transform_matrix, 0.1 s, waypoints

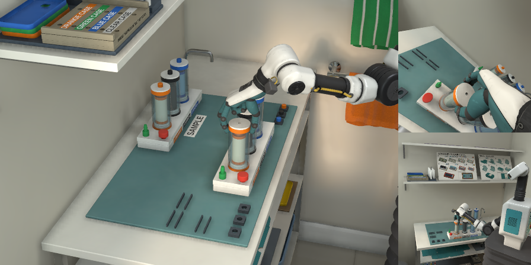R 596 -251 987, 0 1 -100, 83 -56 0, 50, tips 15 14 124, 24 79 125, 6 79 126, -9 41 58, -21 40 53. Base. Camera 1284 1124 1889, -33 -79 -51, -92 39 -1
matrix: 0.559 0.829 0.001 0.596 0.829 -0.559 0.010 -0.251 0.009 -0.004 -1.000 0.987; gripper: 0.050; thumb: 0.015 0.014 0.124; index: 0.024 0.079 0.125; middle: 0.006 0.079 0.126; ring: -0.009 0.041 0.058; little: -0.021 0.040 0.053
base: 0.000 0.000 0.000

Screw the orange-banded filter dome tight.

matrix: 0.792 0.611 -0.004 0.596 0.611 -0.792 0.002 -0.249 -0.002 -0.004 -1.000 0.987; gripper: 0.036; thumb: 0.018 0.041 0.118; index: 0.022 0.064 0.123; middle: 0.005 0.063 0.121; ring: -0.010 0.041 0.057; little: -0.021 0.040 0.052
